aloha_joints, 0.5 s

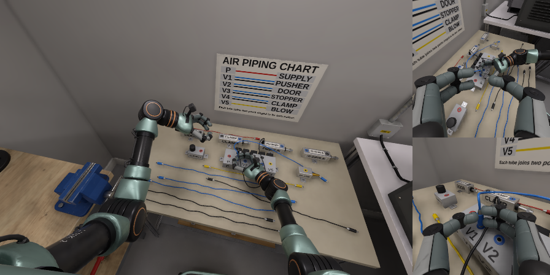R joints 15 0 53 101 -38 -24, 644 -93 66, 78 60 -19, 61 -79 2, 4, tips 0 -13 130, 12 7 131, -12 9 131. L joints 29 -1 84 56 -89 27, 609 37 266, 23 -83 -50, -96 -26 0, 22, tips 0 20 129, 12 -19 131, -12 -19 131. Torso joints 811. Base. Camera 131 8 770, 66 7 -75, 10 -100 0
[0.502, -0.014, 1.457, 0.974, -1.549, 0.467, 0.17, 0.000, 0.020, 0.129, 0.012, -0.019, 0.131, -0.012, -0.019, 0.131, 0.254, -0.008, 0.928, 1.769, -0.656, -0.416, 0.03, 0.000, -0.013, 0.130, 0.012, 0.007, 0.131, -0.012, 0.009, 0.131, 0.811, 0.000, 0.000, 0.000]

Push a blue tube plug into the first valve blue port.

[0.509, -0.014, 1.444, 0.974, -1.546, 0.463, 0.17, 0.000, 0.020, 0.129, 0.012, -0.019, 0.131, -0.012, -0.018, 0.131, 0.291, -0.007, 0.826, 1.843, -0.669, -0.510, 0.00, 0.000, 0.004, 0.117, 0.012, -0.008, 0.121, -0.012, -0.006, 0.121, 0.810, 0.000, 0.000, 0.000]
